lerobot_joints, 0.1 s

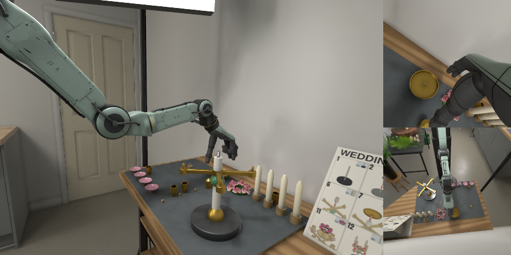R joints 1 34 68 -2 -65 3, 802 3 985, -1 -1 -100, 100 -6 -1, 115, tips 19 -13 148, 31 126 149, 8 126 150, -13 48 80. Torso joints 783. Base. Camera 211 -643 1277, 55 82 -18, 83 -55 3
{"j1.pos": 0.7, "j2.pos": 33.9, "j3.pos": 68.0, "j4.pos": -2.2, "j5.pos": -65.3, "j6.pos": 2.8, "grip.pos": 100, "thumb_x.pos": 19.3, "thumb_y.pos": -12.9, "thumb_z.pos": 147.5, "index_x.pos": 30.7, "index_y.pos": 125.6, "index_z.pos": 149.0, "middle_x.pos": 8.4, "middle_y.pos": 125.9, "middle_z.pos": 150.1, "ring_x.pos": -13.4, "ring_y.pos": 48.1, "ring_z.pos": 79.6, "t1.pos": 783.2, "forward.pos": 0.0, "left.pos": 0.0, "turn_left.pos": 0.0}

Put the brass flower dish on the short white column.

{"j1.pos": -1.2, "j2.pos": 37.0, "j3.pos": 59.4, "j4.pos": -4.3, "j5.pos": -59.4, "j6.pos": 6.9, "grip.pos": 100, "thumb_x.pos": 19.4, "thumb_y.pos": -12.9, "thumb_z.pos": 147.7, "index_x.pos": 30.6, "index_y.pos": 124.9, "index_z.pos": 148.9, "middle_x.pos": 8.3, "middle_y.pos": 125.0, "middle_z.pos": 149.6, "ring_x.pos": -13.4, "ring_y.pos": 48.1, "ring_z.pos": 79.6, "t1.pos": 783.2, "forward.pos": 0.0, "left.pos": 0.0, "turn_left.pos": 0.0}
